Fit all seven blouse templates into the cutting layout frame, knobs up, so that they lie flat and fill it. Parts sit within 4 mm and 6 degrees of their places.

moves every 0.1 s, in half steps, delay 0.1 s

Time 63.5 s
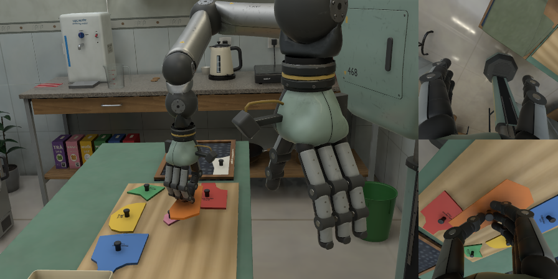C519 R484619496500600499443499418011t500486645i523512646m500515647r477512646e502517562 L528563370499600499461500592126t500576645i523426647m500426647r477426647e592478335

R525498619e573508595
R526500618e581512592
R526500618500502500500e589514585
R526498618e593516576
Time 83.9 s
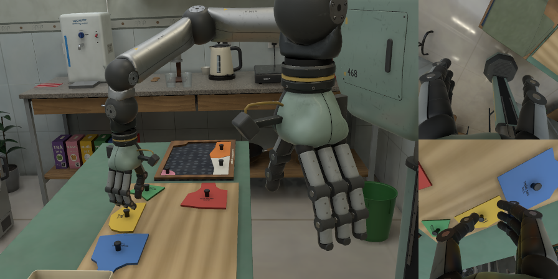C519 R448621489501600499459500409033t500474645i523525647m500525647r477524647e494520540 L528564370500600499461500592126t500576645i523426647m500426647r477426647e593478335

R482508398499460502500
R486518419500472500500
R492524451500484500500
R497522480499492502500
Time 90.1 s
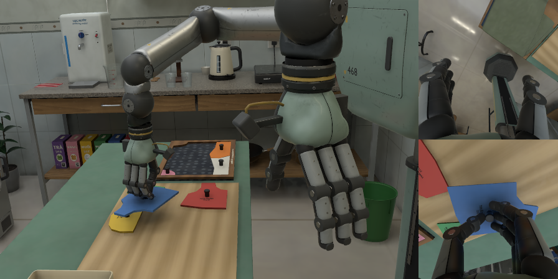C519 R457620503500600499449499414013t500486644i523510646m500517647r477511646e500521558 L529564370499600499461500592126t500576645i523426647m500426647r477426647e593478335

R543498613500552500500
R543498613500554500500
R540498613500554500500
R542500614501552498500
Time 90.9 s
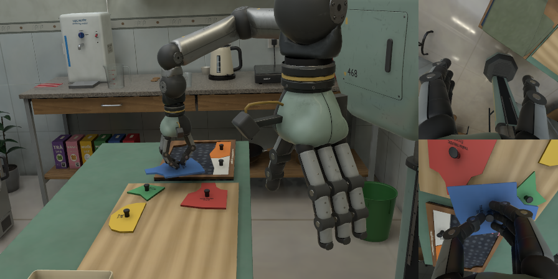C519 R474620554500600499403500476013t500486644i523510646m500517647r477511646e531524594 L528564370500600499461500592126t500576645i523426647m500426647r477426647e593479335

R540512606501534498500
R532526587501528498500
R521538561500520500500
R511538531502510501500
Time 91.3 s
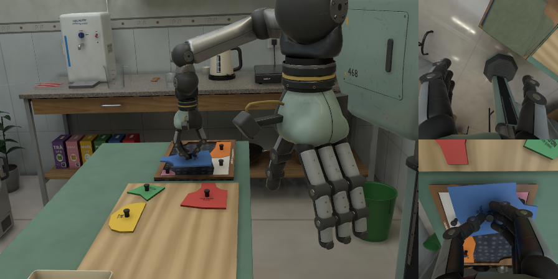C519 R482625579501600499400501505013t500486644i523510646m500517647r477511646e546526602 L529564370499600499461500592126t500576645i523426647m500426647r477426647e592478335

R506530509
R503514500
hold
hold
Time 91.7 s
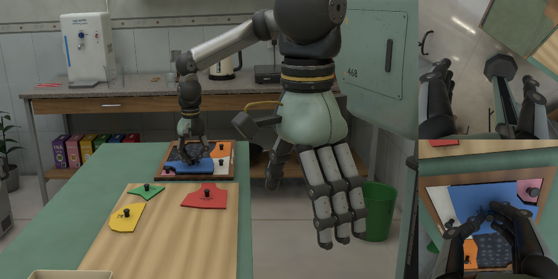C519 R482630581500600500400500507013t500486644i523510646m500517647r477511646e546527602 L528564370500600499461500592126t500576645i523426647m500426647r477426647e592478335

hold
hold
hold
hold
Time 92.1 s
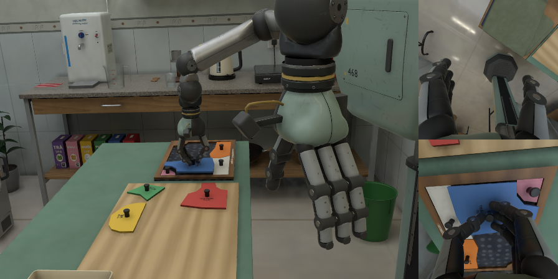C519 R483630581500600500400500507013t500486644i523510646m500517647r477511646e546527602 L528564370499600499461500592126t500576645i523426647m500426647r477426647e592478335

R501496496
R502496494
hold
hold
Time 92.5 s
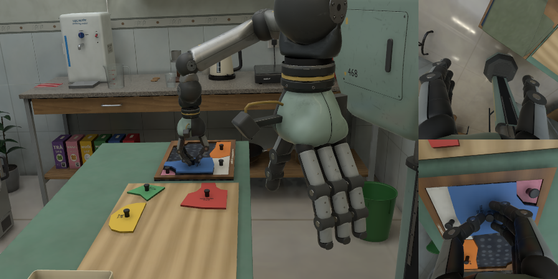C519 R482630581500600500400500507013t500486644i523510646m500517647r477511646e546527602 L528564370500600499461500592126t500576645i523426647m500426647r477426647e592478335

hold
R500498503
R498500506
R500502503
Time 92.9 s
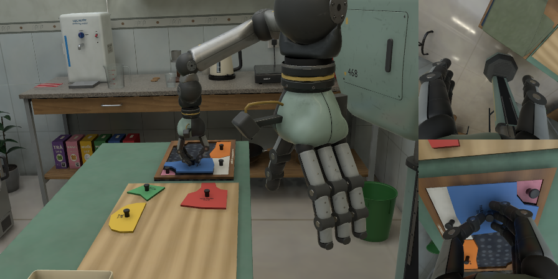C519 R482630581500600500400500507013t500486644i523510646m500517647r477511646e545527602 L528564370500600499461500592126t500576645i523426647m500426647r477426647e592478335

R503504500
R503506500
R501508498
R500508497
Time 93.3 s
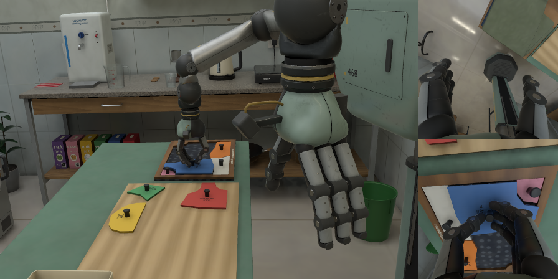C519 R482632582500600500400500507013t500486644i523510646m500517647r477511646e545527602 L528564370500600499461500592126t500576645i523426647m500426647r477426647e592478335

R498504496
R500502497
hold
hold
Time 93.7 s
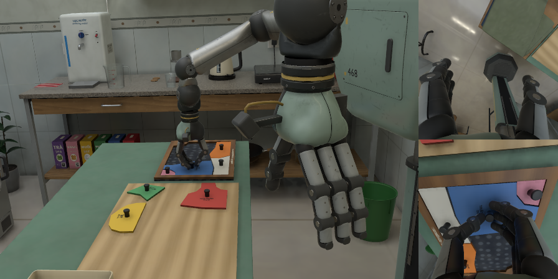C519 R481634581500600500400500507013t500486644i523510646m500517647r477511646e544527601 L528564370500600499461500592126t500576645i523426647m500426647r477426647e592478335

hold
R501498498t500501500m500497499
Rt500499500m500499500
Ri500501500m500501500r500501500
hold
Rt500499500i500502500m500502500r500502500
Rt500498500i500502500r500502500
Rt500495500i500506500m500505500r500506500
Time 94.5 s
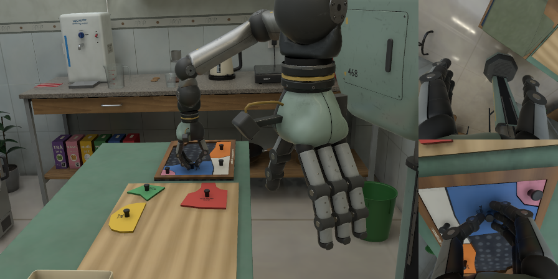C519 R481634581500600500400500507016t500484644i523512646m500518647r477512646e544527601 L528564370500600499461500592126t500576645i523426647m500426647r477426647e592478335

Rt500494501i500508501r500508501
Ri500508501m500503500
Rt500496501m500500499r500505501
Rt500497500m500499500
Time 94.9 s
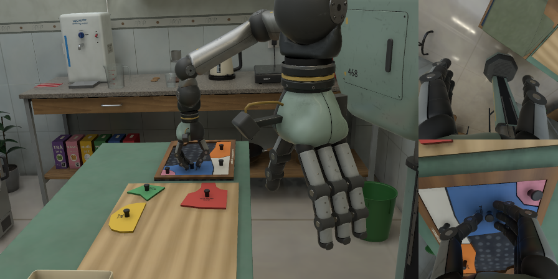C519 R481634581500600500400500507025t500479645i523519646m500522647r477519646e544527601 L528564370500600499461500592126t500576645i523426647m500426647r477426647e592478335

hold
hold
hold
R503486500t500499500i500502500m500501500r500502500
R504470495500498500500t500497500i500504500m500503500r500504500
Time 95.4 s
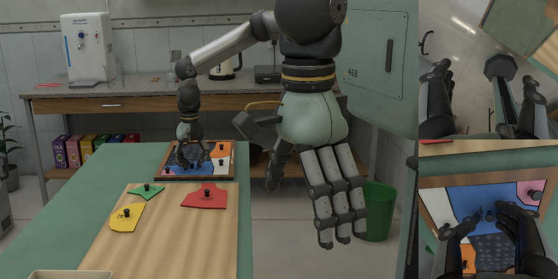C519 R481634581500600500400500507027t500477645i523521647m500521647r477521647e544527601 L528564370500600499461500592126t500576645i523426647m500426647r477426647e592478335

R506452482500488500500
R509444464500476500500
R516454442500456500500
R521472423500436500500
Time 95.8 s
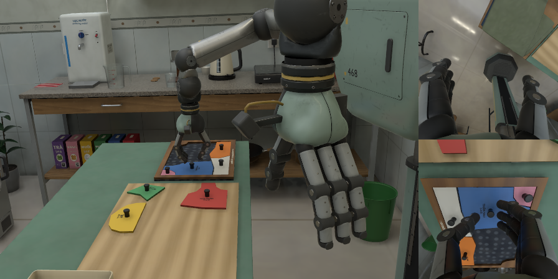C519 R483624576500600500400500493032t500475645i523524647m500524647r477524647e546526602 L528564370500600499461500592126t500576645i523426647m500426647r477426647e592478335

R522488418500428500500
R521494423498426499500
R519498429498424499500e473494489
R519498432500424500500e470492487
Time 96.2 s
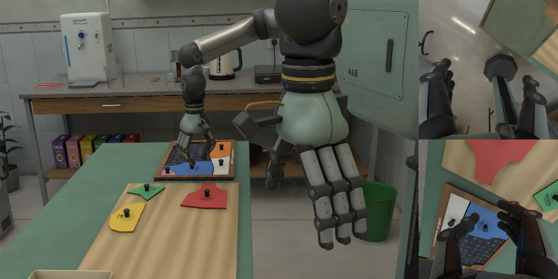C519 R487621561500600500414500448032t500474645i523524647m500524647r477524647e543526601 L528564370500600499461500592126t500576645i523426647m500426647r477426647e592478335

R519498432500426500500e466494485
R520498430498428499500e460498483
R520500427498428499500e460496477
R522504424500428500500e452496471
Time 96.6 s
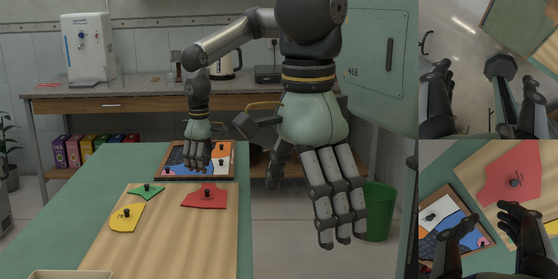C519 R491621546501600499456500410032t500474645i523524647m500524647r477524647e537525598 L529564370500600499461500592126t500576645i523426647m500426647r477426647e592478335

R523510427500436500500e448498466
R518518436498450499500e451502465
R513524460498470499500
R506524482500486500500
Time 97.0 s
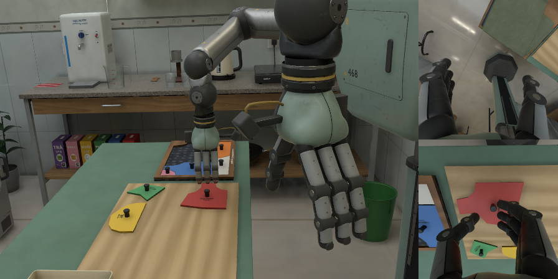C519 R495624530501600499503499400032t500474645i523524647m500524647r477524647e526524591 L528564370499600499461500592126t500576645i523426647m500426647r477426647e592478335

R504514495
hold
hold
hold
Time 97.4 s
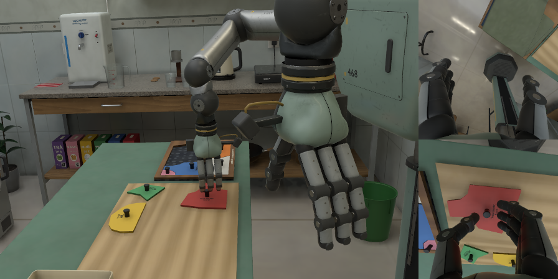C519 R496628528502600500509499400032t500474645i523524647m500524647r477524647e524525589 L528564370499600499461500592126t500576645i523426647m500426647r477426647e592479335

R495498504499500502500
R490502507
R491516506
R495528504
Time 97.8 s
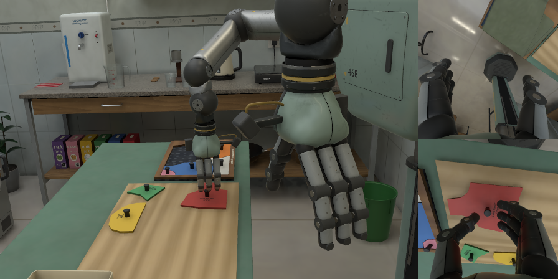C519 R494628529501600499509499400032t500474645i523524647m500524647r477524647e524526589 L529564370499600499461500592126t500576645i523426647m500426647r477426647e592479335

R500526503
R502518501500500503500
hold
hold
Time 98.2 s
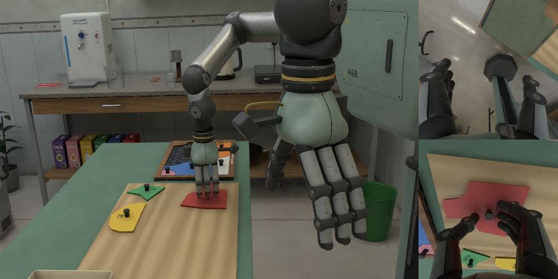C519 R494634529500600499509499400032t500474645i523524647m500524647r477524647e523528588 L528564370500600499461500592126t500576645i523426647m500426647r477426647e592479335

hold
Rt500504500i500496500m500496500r500496500
Rt500507500i500493500m500492500r500493500
Rt500510500i500490500m500489500r500489500
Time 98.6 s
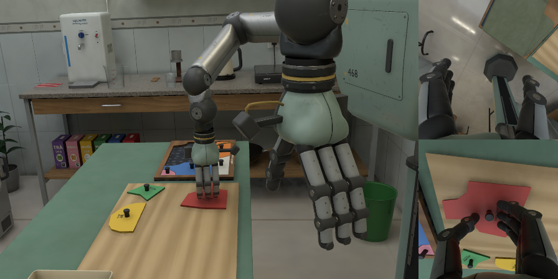C519 R494634529500600499509499400030t500475645i523523647m500523647r477523647e523528588 L528564370499600499461500592126t500576645i523426647m500426647r477426647e592479335

Rt500502500i500499500m500499500r500499500
Rt500505498i500497499m500497499r500497499
Rt500506498i500497499m500497499r500497499
hold
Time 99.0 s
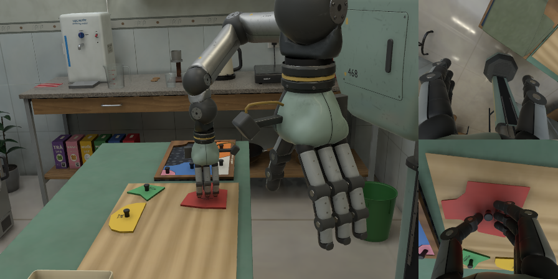C519 R494634529500600499509499400016t500483644i523517646m500516646r477517646e523528588 L528564370500600499461500592126t500576645i523426647m500426647r477426647e592479335

Rt500501501i500498500r500498500
Rt500497501i500497501m500501500r500497501
Rt500501500i500501500m500498499r500501500
Rt500504498i500499499m500497499r500499499
Ri500500499
R502494501i500499500m500496500r500498500
R503486500m500496499r500499500
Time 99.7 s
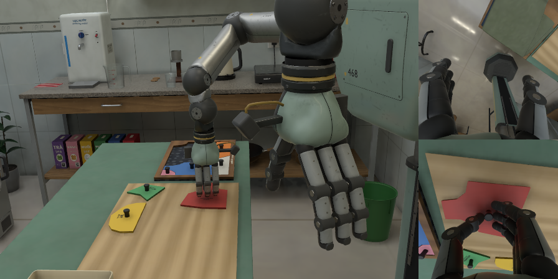C519 R494634529500600499509499400014t500484644i523514646m500516646r477513646e523528588 L528564370500600499461500592126t500576645i523426647m500426647r477426647e592479335

R501472498t500503500m500495499
R501458498m500495498
R503456500
R503468500i500499500r500499500
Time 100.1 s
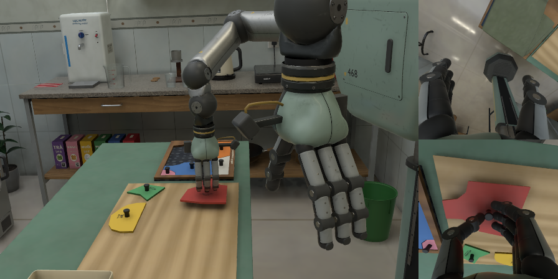C519 R494628529500600499510499400013t500485644i523513646m500516647r477512646e524526589 L528564370500600499461500592126t500576645i523426647m500426647r477426647e592479335

R500480500t500504499
hold
Ri500499500m500495499
Rm500494498
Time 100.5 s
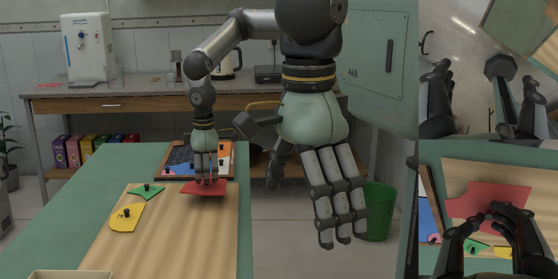C519 R494624529500600499509499400013t500485645i523513646m500516647r477512646e525525590 L528564370500600499461500592126t500576645i523426647m500426647r477426647e592479335

hold
hold
hold
R504498501
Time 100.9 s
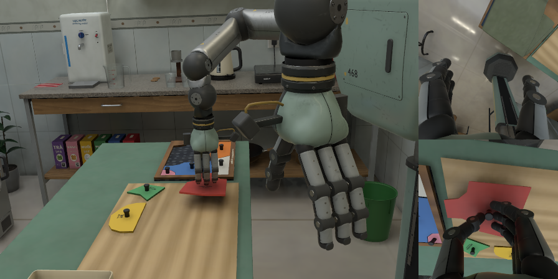C519 R494624529500600499509499400013t500485645i523512646m500516647r477512646e525525590 L528564370500600499461500592126t500576645i523426647m500426647r477426647e592479335

hold
hold
hold
R501488508
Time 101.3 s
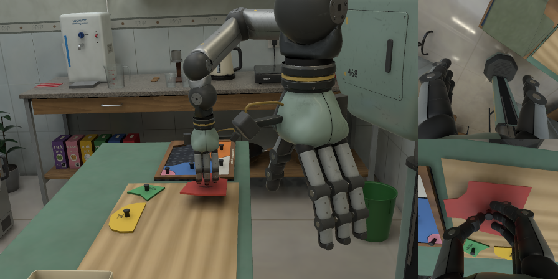C519 R494624529500600499509499400013t500485645i523512646m500516647r477512646e525525590 L528564370500600499461500592126t500576645i523426647m500426647r477426647e592479335

R499478522500496500500
R498476549500486500500
R496480575500478500500
R494488601500466500500
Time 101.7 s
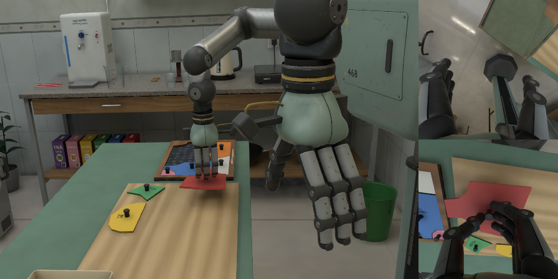C519 R493620535500600499514499401013t500485645i523512646m500516647r477512646e530524594 L528564370500600499461500592126t500576645i523426647m500426647r477426647e593479335

R492494617502454501500
R492498627503444502500
R493498625503440502500
R493498625503436502500
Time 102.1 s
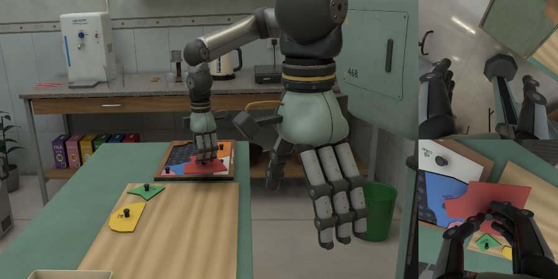C519 R491619563500600500550500414013t500485645i523512646m500516647r477512646e550526604 L529564370499600499461500592126t500576645i523426647m500426647r477426647e592479335

R493498625503432502500
R492498624503432502500
R492498624503432502500e522506504
R492498627503434502500e513508500
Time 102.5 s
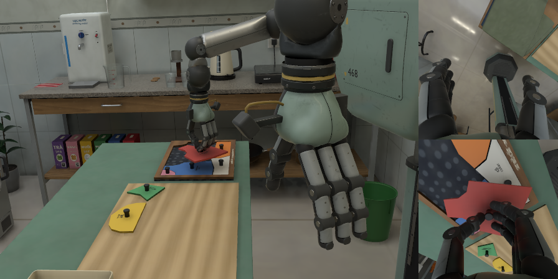C519 R488619591498600500586501448013t500485645i523512646m500516647r477512646e558526606 L529564370499600499461500592126t500576645i523426647m500426647r477426647e592479335

R493498625502438501500
R493502625502442501500
R494508621503448502500
R493522602503460502500
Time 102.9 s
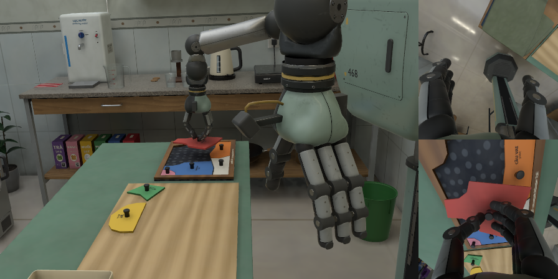C519 R486620619498600498600502491013t500485645i523512646m500516647r477512646e555526605 L528564370499600499461500592126t500576645i523426647m500426647r477426647e592479335

R496534575502472501500
R498536539502484501500
R499530512
R503514500502498501500
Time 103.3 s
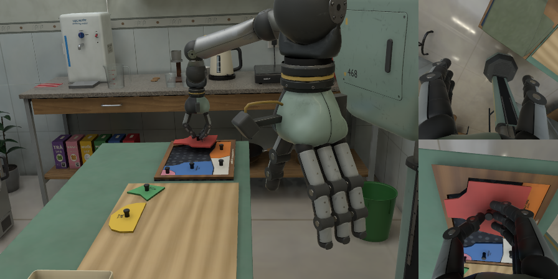C519 R484627632497600498600503508013t500485645i523512646m500516647r477512646e548527603 L528564370500600499461501592126t500576645i523426647m500426647r477426647e592479335

R504502498
R502496497502500501500
hold
hold
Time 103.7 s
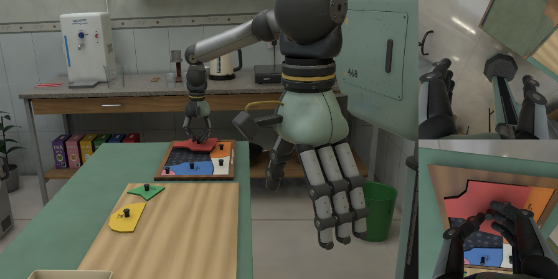C519 R484629632497600498599503509013t500485645i523512646m500516647r477512646e548527603 L529564370499600499461500592126t500576645i523426647m500426647r477426647e593479335

hold
hold
hold
hold
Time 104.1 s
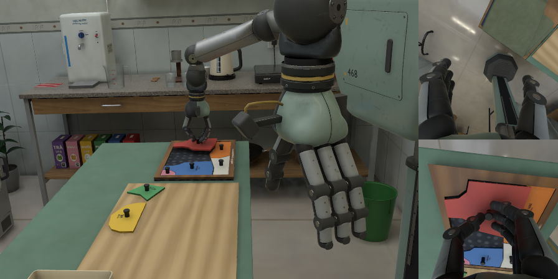C519 R484629632497600499599503509013t500485645i523512646m500516647r477512646e548527603 L528564370500600499461500592126t500576645i523426647m500426647r477426647e592479335

R501496498
hold
hold
hold
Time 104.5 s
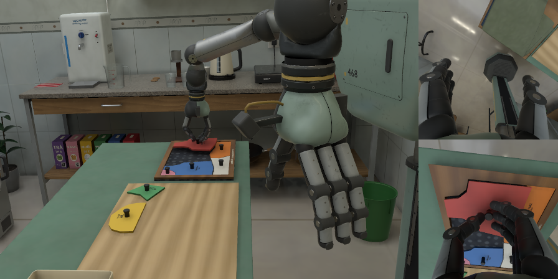C519 R484629632497600499600503509013t500485645i523512646m500516647r477512646e548527603 L528564370500600499461500592126t500576645i523426647m500426647r477426647e592479335

R498498499500502500500m500493498r500499500
R497500498
R497504498
R501504498
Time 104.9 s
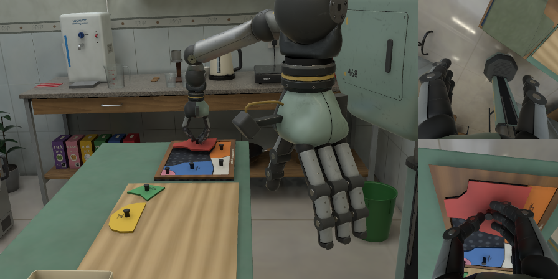C519 R484630632497600498600503508013t500485645i523512646m500516647r477511646e547527603 L528564370500600499461500592126t500576645i523426647m500426647r477426647e592479335

R503506500
R503508500
R502506501
R502504501
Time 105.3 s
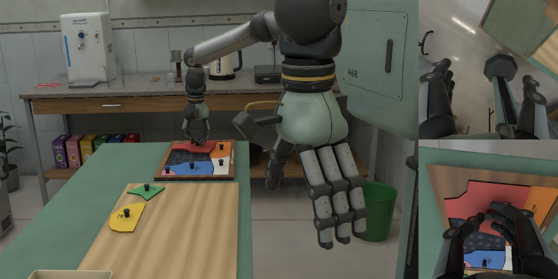C519 R483632632497600498600503508013t500485645i523512646m500516647r477511646e546528602 L528564370500600499461500592126t500576645i523426647m500426647r477426647e592479335

R500502500
hold
hold
hold
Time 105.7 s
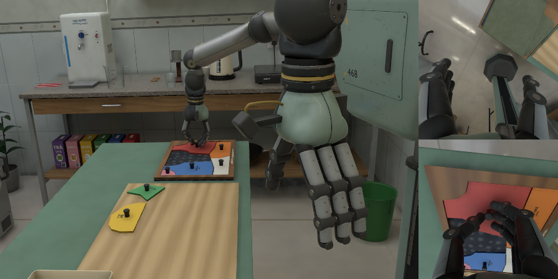C519 R483633632497600498600503508013t500485645i523512646m500516647r477511646e545528602 L528564370500600499461500592126t500576645i523426647m500426647r477426647e592479335

R501498498t500502500m500496499
Rt500501500m500500501
Rt500499500i500501500m500501500r500501500
hold
Rt500498500i500502500m500501499r500502500
Ri500502500r500502500
Rt500495500i500506500m500505499r500506500
Rt500494500i500507501r500508501
Rm500503500
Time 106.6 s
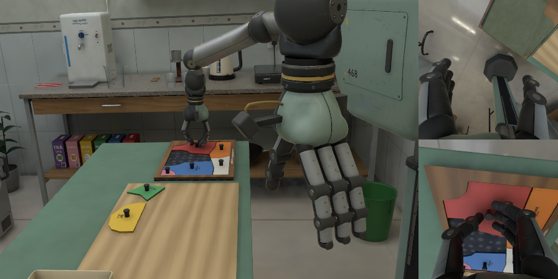C519 R483633632497600498600503508022t500481645i523517646m500520647r477516646e545528602 L528564370500600499461500592126t500576645i523426647m500426647r477426647e592479335

Rm500501500r500505501
Ri500502500
Rt500499500
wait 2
R503482500t500497500i500503500m500503500r500503500
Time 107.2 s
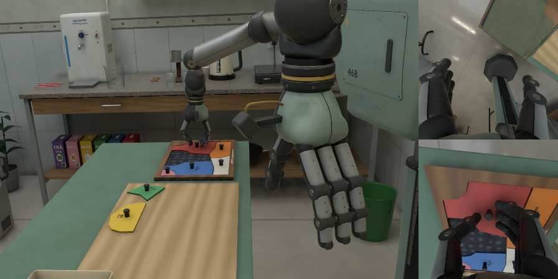C519 R483633632497600498600503508026t500478645i523521647m500521647r477521647e545528602 L528564370500600499461500592126t500576645i523426647m500426647r477426647e592479335

R502468497t500496500i500504500r500504500
R497452480i500503500
R489444459500498500500t500498500
R475454426500494500500
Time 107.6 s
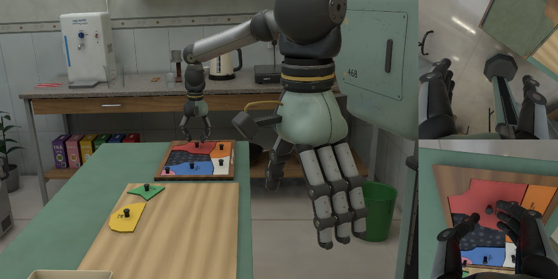C519 R483627631497600499600503508032t500475645i523524647m500524647r477524647e548527603 L528564370500600499461501592126t500576645i523426647m500426647r477426647e592479335

R467474397500490500500
R463488387498488499500
R461494383500488497500
R461498383501488498500e456492485
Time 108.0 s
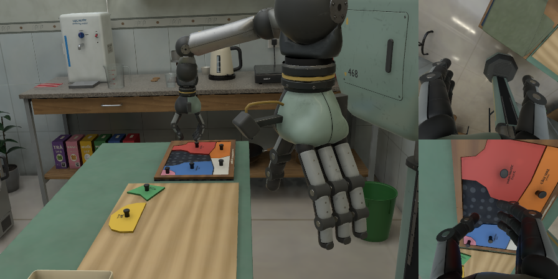C519 R475620608497600498599503516033t500474645i523524647m500524647r477524647e545526602 L528564370500600499461500592126t500576645i523426647m500426647r477426647e592479335

R462498381500486500500e453490479
R462496384498484499500e445490473
R462496384498482499500e438492466
R461494385500482500500
